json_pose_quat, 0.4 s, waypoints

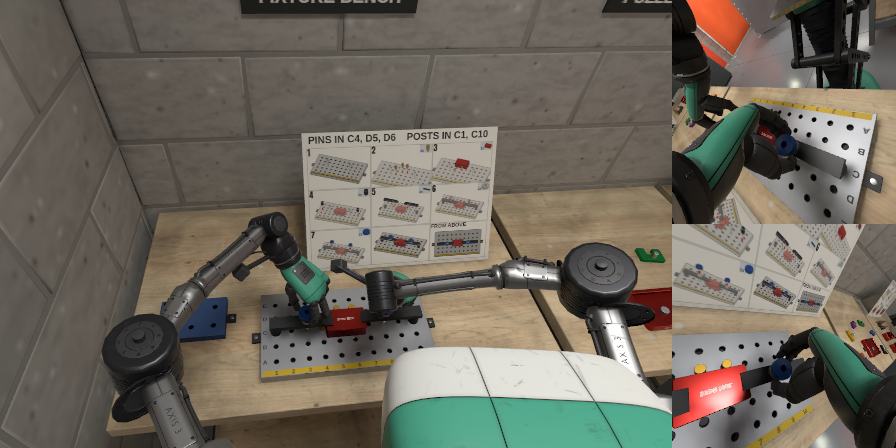R 484 -37 96, 3 2 -100, 76 -66 1, 34, tips 15 22 124, 25 70 126, 6 71 126, -10 43 56, -22 42 51. L 483 144 95, 1 0 -100, 66 75 1, 34, tips 14 -22 124, 25 -70 126, 6 -71 126, -10 -42 56, -22 -41 51. Base. Camera -23 166 888, 69 -11 -71, -11 -99 4
{"right": {"position": [0.484, -0.037, 0.096], "rotation": [0.003, -0.910, -0.415, -0.017], "gripper": 0.034, "thumb": [0.015, 0.022, 0.124], "index": [0.025, 0.070, 0.126], "middle": [0.006, 0.071, 0.126], "ring": [-0.010, 0.043, 0.056], "little": [-0.022, 0.042, 0.051]}, "left": {"position": [0.483, 0.144, 0.095], "rotation": [0.006, 0.354, 0.935, 0.005], "gripper": 0.034, "thumb": [0.014, -0.022, 0.124], "index": [0.025, -0.070, 0.126], "middle": [0.006, -0.071, 0.126], "ring": [-0.010, -0.042, 0.056], "little": [-0.022, -0.041, 0.051]}, "base": [0.000, 0.000, 0.000]}

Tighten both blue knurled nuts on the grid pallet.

{"right": {"position": [0.485, -0.038, 0.098], "rotation": [-0.007, -0.661, -0.750, -0.015], "gripper": 0.038, "thumb": [0.014, 0.021, 0.124], "index": [0.025, 0.072, 0.126], "middle": [0.006, 0.074, 0.125], "ring": [-0.010, 0.042, 0.057], "little": [-0.021, 0.042, 0.051]}, "left": {"position": [0.483, 0.145, 0.096], "rotation": [0.005, -0.065, 0.998, -0.001], "gripper": 0.041, "thumb": [0.015, -0.020, 0.124], "index": [0.024, -0.075, 0.126], "middle": [0.006, -0.075, 0.125], "ring": [-0.010, -0.040, 0.062], "little": [-0.021, -0.039, 0.058]}}
